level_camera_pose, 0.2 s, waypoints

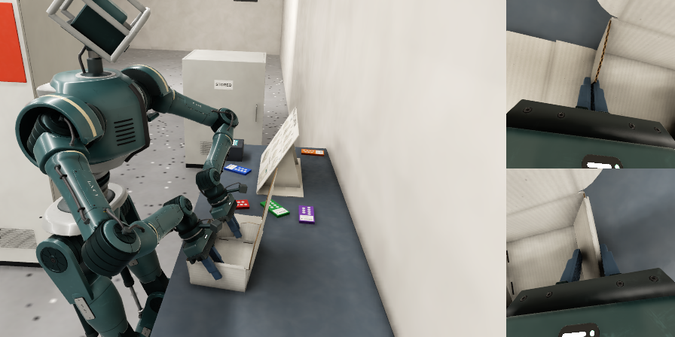R -67 703 901, 53 85 -8, -19 2 -98, 33. L -21 722 1118, 48 87 -9, -19 0 -98, 3. Base. Camera 753, 2 40 92, 100 -4 0
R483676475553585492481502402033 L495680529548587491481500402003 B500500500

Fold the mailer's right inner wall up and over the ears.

R483679473550586489480499402022 L495680529549587489480499402020 B501500500
